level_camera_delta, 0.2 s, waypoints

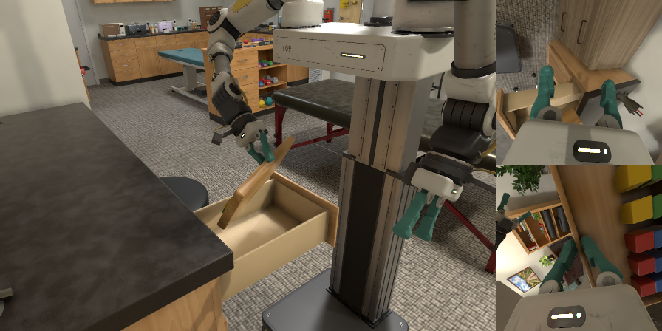R 29 338 691, 48 63 -62, -51 77 39, 6. L 241 322 389, -41 86 -29, -70 -50 -50, 71. Camera 1370, -2 45 89, 100 4 0

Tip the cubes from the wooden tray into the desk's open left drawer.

R497502497490500482494 L501500501
